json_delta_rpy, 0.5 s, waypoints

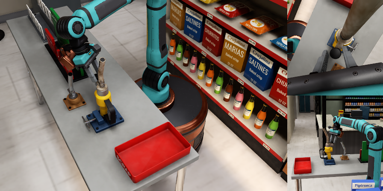R 420 412 1036, -30 18 -94, 51 86 0, 38. Camera 415 1374 1789, -14 -72 -68, -98 20 -1

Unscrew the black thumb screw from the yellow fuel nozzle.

{"arm": {"position": {"x": -1.0, "y": -0.9, "z": 0.2}, "rotation": {"roll": 0.0, "pitch": -0.1, "yaw": -63.1}}}
